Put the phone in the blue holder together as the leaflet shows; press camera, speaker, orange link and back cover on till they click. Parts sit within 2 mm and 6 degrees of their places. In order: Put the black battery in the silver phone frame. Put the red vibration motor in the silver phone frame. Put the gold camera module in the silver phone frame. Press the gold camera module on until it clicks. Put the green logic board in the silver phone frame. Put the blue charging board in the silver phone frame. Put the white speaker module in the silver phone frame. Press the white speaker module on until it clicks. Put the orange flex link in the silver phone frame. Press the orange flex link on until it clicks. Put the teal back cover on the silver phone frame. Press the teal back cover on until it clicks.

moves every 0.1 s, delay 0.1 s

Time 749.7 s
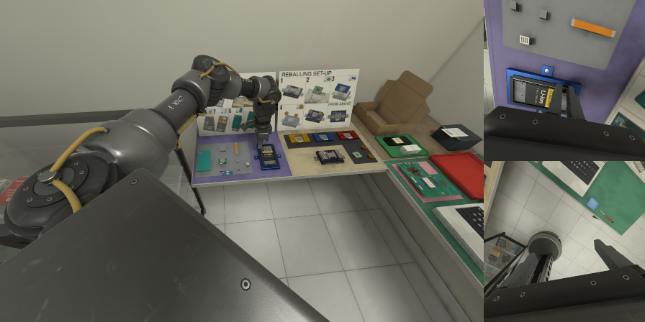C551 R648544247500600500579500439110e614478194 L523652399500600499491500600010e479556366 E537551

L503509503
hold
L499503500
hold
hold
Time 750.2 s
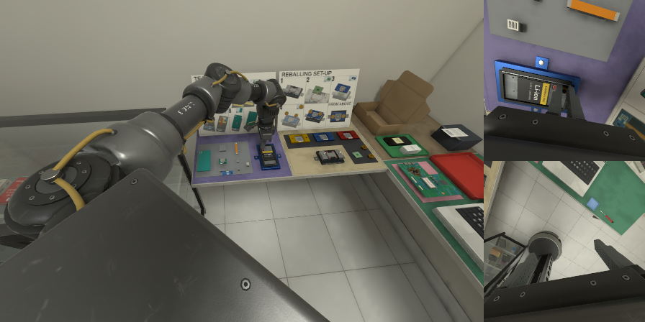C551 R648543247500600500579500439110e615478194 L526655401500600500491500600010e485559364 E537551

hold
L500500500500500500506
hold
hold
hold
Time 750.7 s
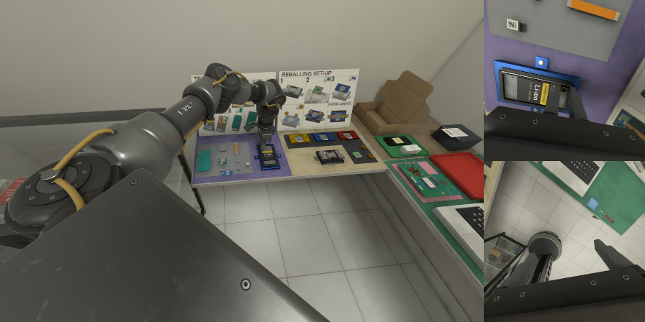C551 R648543247500600500579500439110e615478194 L526655401500600500491500600016e484559364 E537551

hold
hold
L500496500
L501494500
L501494500
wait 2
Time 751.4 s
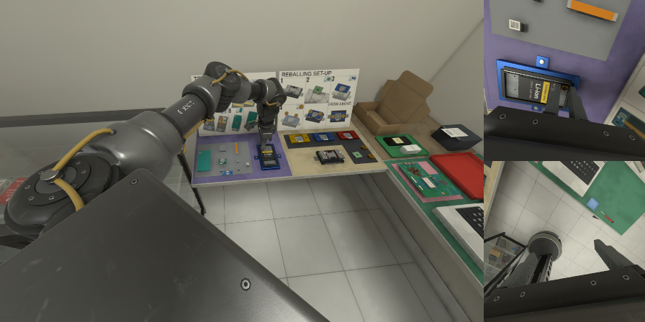C551 R648544247500600500579500439110e614478194 L527654401500600500491500600016e484558364 E537551

hold
L500500500500500500484
hold
hold
hold
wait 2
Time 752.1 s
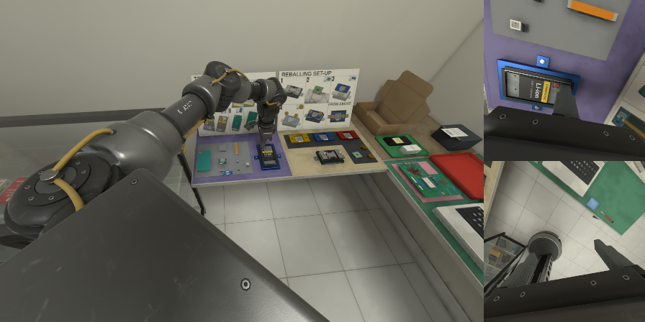C551 R648544247500600500579500439110e614478194 L527654401500600500491500600000e484558364 E537551

L500501500
L500504500
L500506500
L500508500
L500508500
L500510500
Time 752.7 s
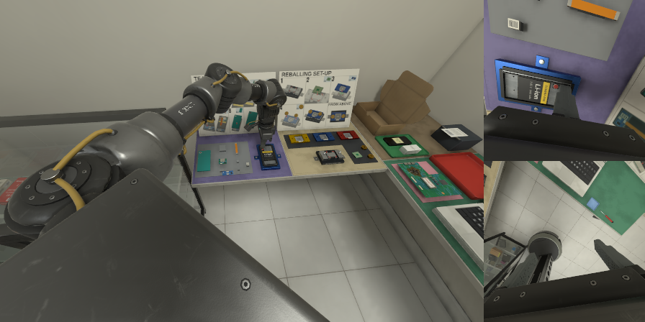C551 R648543247500600500579500439110e614478194 L527655401500600500491500600000e485559364 E537551

L500511500
hold
hold
L500502500
L498494499499500500528
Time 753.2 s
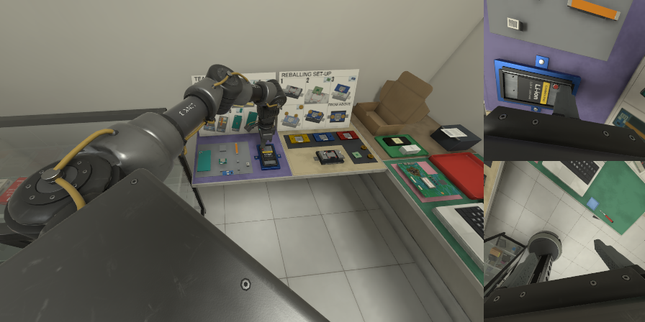C550 R648544247500600500579500439110e615478195 L527655402500600501491499600000e486560364 E537551

L489490496
L478488491
L463491484e450484515
L454493480
L448496479
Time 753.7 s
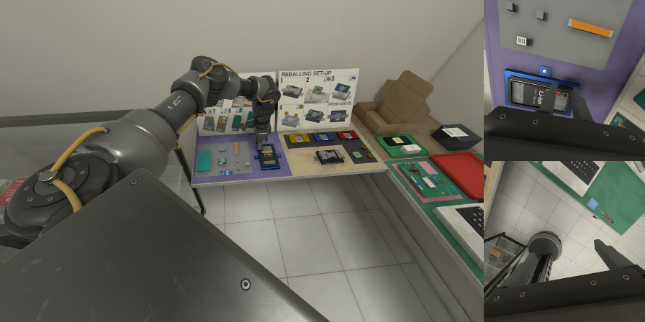C551 R648543247500600500579500439110e614478194 L520651398500600500491500600028e473555368 E537551

L449498479
L449500478
L449501478
L449503478
L450506479e451498493
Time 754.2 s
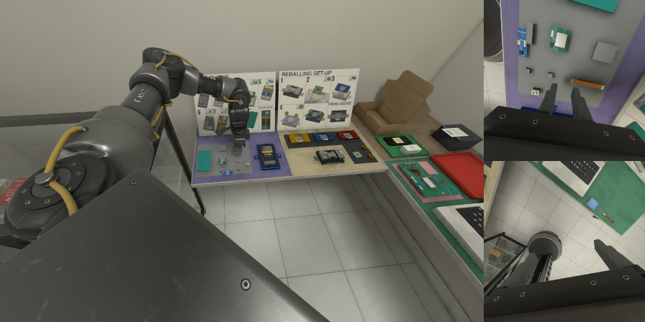C551 R648543247500600500579500439110e614478194 L495650388500600501491499600028e444552370 E537551

L460507483
L472506488
L486503494
hold
hold
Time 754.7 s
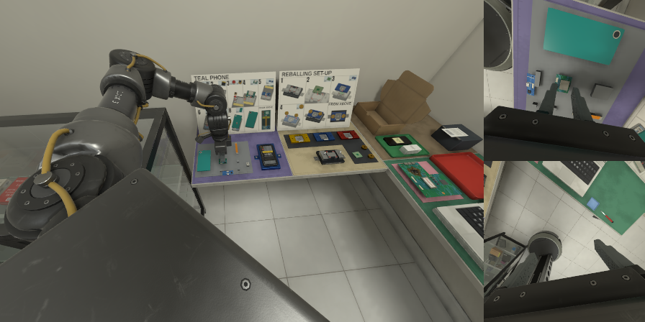C551 R648543247500600500579500439110e614478194 L478653381500600500491500600028e427552367 E537551

hold
hold
L500506500
L500511500
L500512500
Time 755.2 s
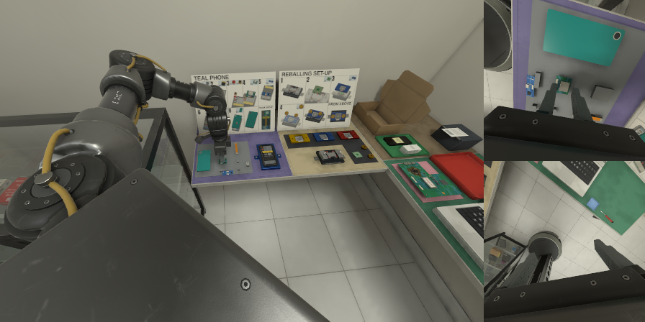C551 R648543247500600500579500439110e614478194 L478654381500600500491500600028e428552367 E537551

L501507500
L500503500
L500501499
hold
hold
